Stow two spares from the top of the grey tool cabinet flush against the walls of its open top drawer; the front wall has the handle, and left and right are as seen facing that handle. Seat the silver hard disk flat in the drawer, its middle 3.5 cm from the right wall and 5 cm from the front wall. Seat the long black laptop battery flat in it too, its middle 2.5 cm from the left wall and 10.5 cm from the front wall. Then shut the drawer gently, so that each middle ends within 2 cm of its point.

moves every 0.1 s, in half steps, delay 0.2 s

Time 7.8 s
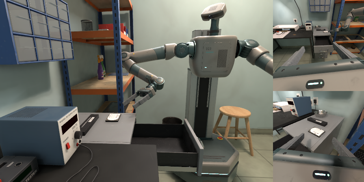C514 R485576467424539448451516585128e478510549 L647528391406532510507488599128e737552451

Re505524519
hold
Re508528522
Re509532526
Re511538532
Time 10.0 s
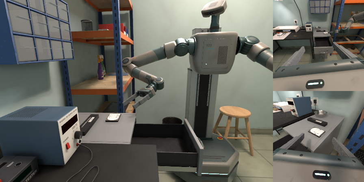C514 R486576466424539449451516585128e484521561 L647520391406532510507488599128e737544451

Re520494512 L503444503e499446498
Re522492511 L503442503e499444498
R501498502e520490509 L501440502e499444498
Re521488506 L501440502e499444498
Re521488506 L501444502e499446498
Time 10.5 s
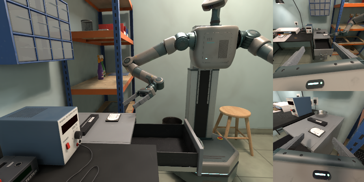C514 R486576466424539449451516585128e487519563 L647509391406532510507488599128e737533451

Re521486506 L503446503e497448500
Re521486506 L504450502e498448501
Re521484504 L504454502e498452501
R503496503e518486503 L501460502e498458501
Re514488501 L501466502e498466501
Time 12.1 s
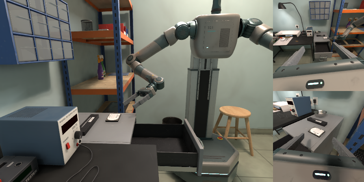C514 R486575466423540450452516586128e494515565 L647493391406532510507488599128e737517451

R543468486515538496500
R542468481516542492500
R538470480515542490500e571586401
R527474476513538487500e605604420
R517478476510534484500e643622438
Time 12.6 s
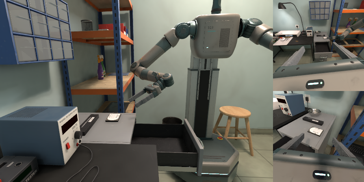C514 R493570464416545472472508596128e504531554 L647493391406532510507488599128e737517451

R502486480508534481500e661620441
R486492480507532477500e649594427
R468500477504528471500e621562417
R449508472502522465500e592536410
R429516470500516459500e564516411
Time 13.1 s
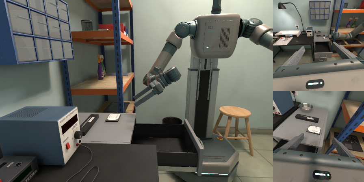C514 R495567458419559500501502600128e534555536 L647493391406532510507488599128e737517451

R415524469499510457500e524496419
R409526471496504460500e490480434 L500498503
R410526475495498463500e465472451
R422520481495496468500
R442514486495496478500
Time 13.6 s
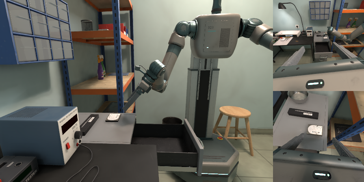C514 R480571452440580507510499599128e539554520 L647493391406532510507488599128e737517451

R464508491496498485500
R483502495498498494500
R493498501
hold
hold
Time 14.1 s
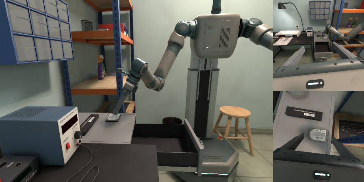C514 R471574449452588504508500600128e535551517 L647493391406532510507488599128e737517451

hold
R496506501
R488516502
R480532501
R473544502
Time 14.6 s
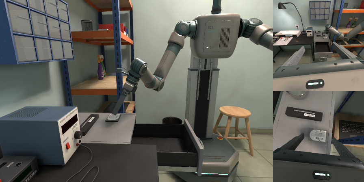C514 R470575449452587504508500600128e534551517 L647493391406532510507488599128e737517451

R473546502
R476542502
R483530501
R488520502
R494510502
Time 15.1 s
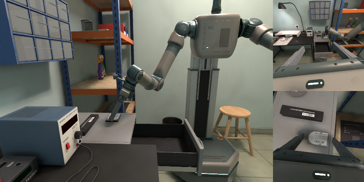C514 R465584449452587504508499600128e534551519 L647493391406532510507488599128e737517451

hold
hold
R500498500500498500460
R500498500500498500460
R501496502500500500460
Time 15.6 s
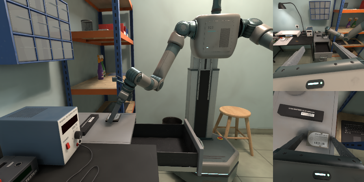C514 R464586449452587504508500600124e534551519 L647493391406532510507488599128e737517451

R501496502498500501460
R501496502498500501490
R501496502500500500490
R501498502500500500490
hold
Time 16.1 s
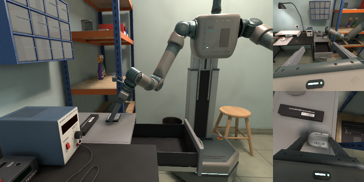C514 R464586449452587504507500600099e534551520 L647493391406532510507488599128e737517451

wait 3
R501490502
R504480502
R514462499500506500500e506496479
R530448496500512500500e513496466
R553444493500524500500
R575452490500534500500
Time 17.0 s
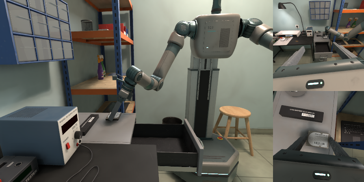C514 R465582449452587505510500600099e534551518 L647493391406532510507488599128e737517451

R589470489500542500500
R596486488500546500500e571506429
R596496488500548500500e607508413
R599502489500548500500e635504400
R602502489502548499500e645494397
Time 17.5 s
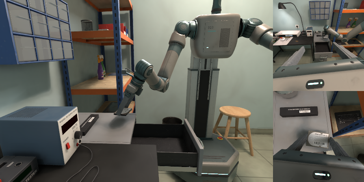C514 R482576446455588517537501593099e546552505 L647493391406532510507488599128e737517451

R602502489503548500500e638482403
R601502487501550502500e625474413
R599504489501550502500e614466422
R599504489501548502500e607462428
R599504489501548502500e598458433
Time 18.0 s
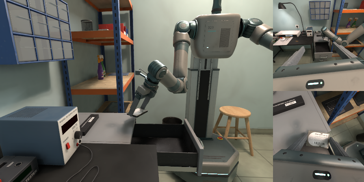C514 R502577444464588532566500575099e573549487 L647493391406532510507488599128e737517451

R595512490500548500500e595452436
R589522492500548500500e590448439
R580540497500548500500e581446444
R572556500500548500500e567450453
R567568502500548500500e543462465
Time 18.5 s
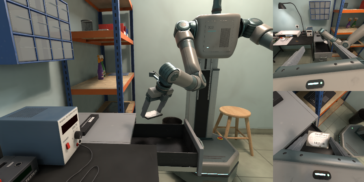C514 R521581442477588542588500548099e593540474 L647493391406532510507488599128e737517451

R564572502500548500500
R562576503500548500500
R559576503500546500500
R558580507499540498500
R553582508499534498500
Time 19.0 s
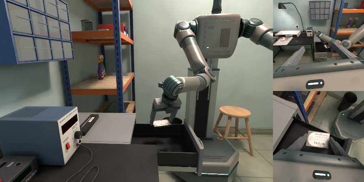C514 R534596442492587549599500515099e599535470 L647493391406532510507488599128e737517451

R549582512499528498500
R544580513499524498500
R536566512498516501500
R526548510498512501500
R514524504
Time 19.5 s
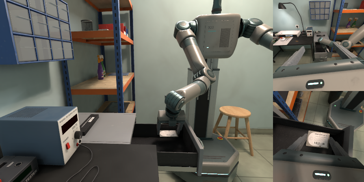C514 R544613444502587549600500495099e599537472 L647493391406532510507488599128e737517451

R505510503
hold
hold
hold
hold
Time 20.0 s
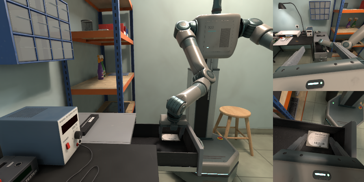C514 R546616444503587549600501492099e600538473 L647493391406532510507488599128e737517451

hold
R498498501
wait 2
R497502503
R499508506
R505516509
R509522511
R512522511
R510520510
R505514506
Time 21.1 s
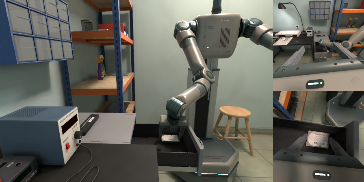C514 R547619445503587549600501492099e600539474 L647493391406532510507488599128e737517451

R503510503499500498510
R500504503499500498507
hold
hold
hold
